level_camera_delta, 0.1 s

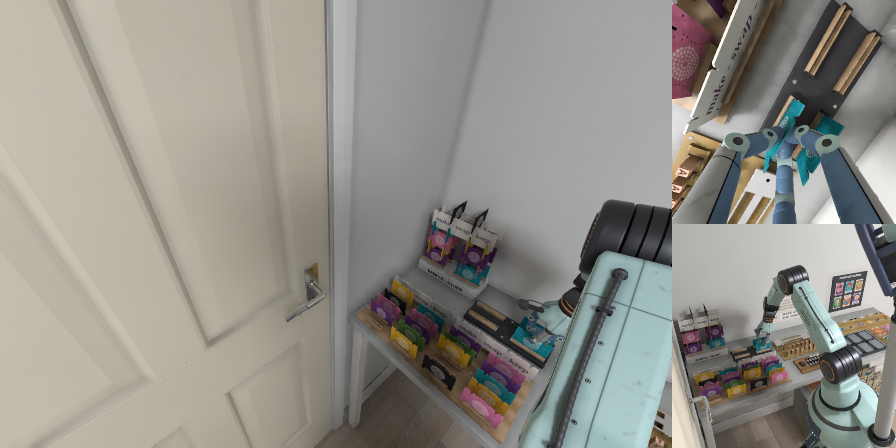R 552 679 466, -9 98 17, 75 -4 66, 0, tips 0 -8 146, 5 4 146, -5 4 145. Base. Camera 744, 0 55 84, 100 0 0

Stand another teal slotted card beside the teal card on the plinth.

R500500500500500500523t500520488i477486481m522486482
